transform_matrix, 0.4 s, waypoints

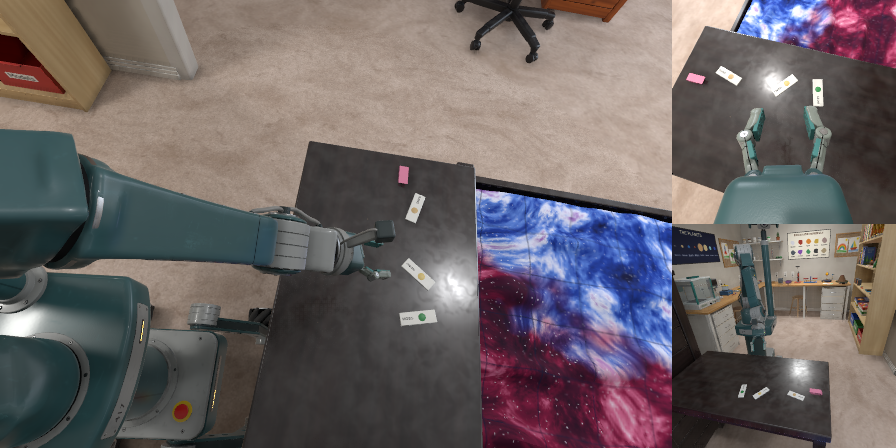R 549 221 168, 76 15 -63, 21 -98 2, 44. Camera 447 49 696, 4 40 -92, 100 4 7
matrix: 0.613 0.208 0.762 0.549 0.145 -0.978 0.150 0.221 0.777 0.019 -0.630 0.168; gripper: 0.044

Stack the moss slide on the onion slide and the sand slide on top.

matrix: 0.749 0.139 0.648 0.643 0.105 -0.990 0.092 0.148 0.655 -0.001 -0.756 0.063
